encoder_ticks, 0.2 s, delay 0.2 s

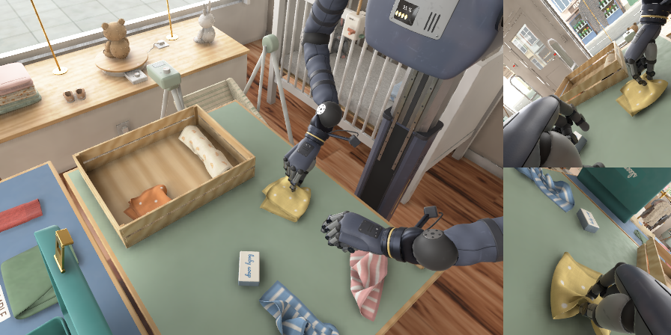R joints -15 26 -49 109 -34 -51 61, 312 -82 826, 13 2 -99, 98 15 13, 0, tips 16 52 123, 15 68 125, 6 45 63, -10 43 56, -22 42 51. L joints 21 50 -54 95 112 -36 -80, 426 136 918, 10 -36 -93, -23 90 -38, 30, tips 15 -16 124, 15 -78 125, 7 -44 75, -10 -40 66, -22 -40 59. Torso joints 878. Base. Camera 872 329 1604, -46 -51 -72, -76 65 3
1872,2341,1493,3287,1656,1466,2747,0,16,52,123,15,68,125,6,45,63,-10,43,56,-22,42,51,2282,2622,1431,3127,3321,1644,1136,30,15,-16,124,15,-78,125,7,-44,75,-10,-40,66,-22,-40,59,878,0,0,2048

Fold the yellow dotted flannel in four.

1880,2341,1491,3289,1685,1449,2728,0,17,68,116,17,50,120,6,45,63,-10,43,55,-21,42,52,2283,2622,1431,3127,3321,1643,1136,30,15,-16,124,15,-78,125,7,-44,75,-10,-40,66,-21,-40,59,878,0,0,2048
